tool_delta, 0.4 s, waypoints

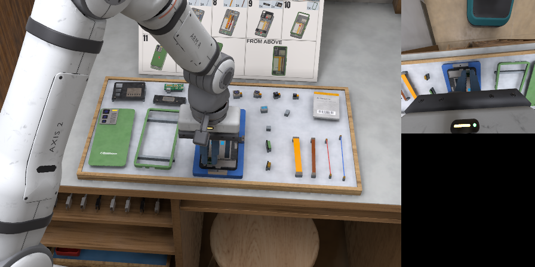R 8 863 766, 0 100 0, -100 0 8, 8. Base. Camera 912, -1 72 69, 100 1 0

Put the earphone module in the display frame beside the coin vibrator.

R500500503500500500492 B500500500
